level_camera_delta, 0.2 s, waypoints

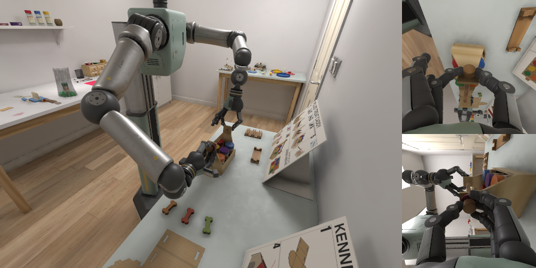R 42 427 592, 50 3 87, 6 100 -7, 20, tips 0 -19 146, 23 9 145, 0 19 147, -23 9 145. L 146 419 774, -13 97 -22, 86 0 -50, 18, tips 0 19 144, 23 -78 145, 0 -17 145, -23 -77 145. Base. Camera 566, 1 51 86, 100 -2 0

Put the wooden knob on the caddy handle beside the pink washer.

R500500500500500499485t500502499i500500500m500497499r500500500 L500500500500500500485t500470484i500500500m500542474r500500500 B500500500
